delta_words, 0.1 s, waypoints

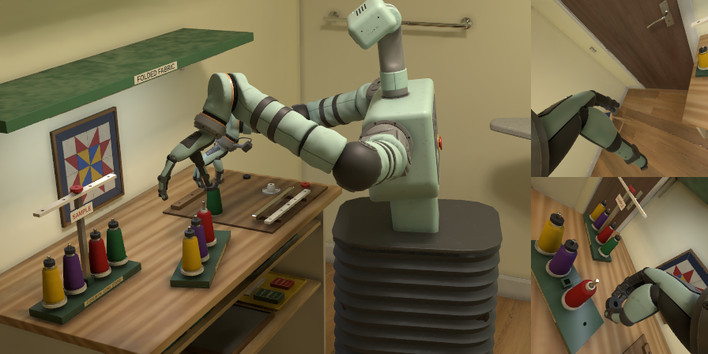R -173 768 2036, 0 100 1, -98 0 -19, 18, tips 13 22 105, 18 53 105, 4 53 105. L -171 554 1463, 0 100 0, 84 0 54, 81, tips 13 10 103, 18 -89 104, 3 -90 105. Base. Camera 948, -1 34 94, 100 3 0

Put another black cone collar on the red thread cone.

R left 12 near 34 ccw 2 close 15t501512497i499494498m500496498 L right 0 tipaway 0 B500500500
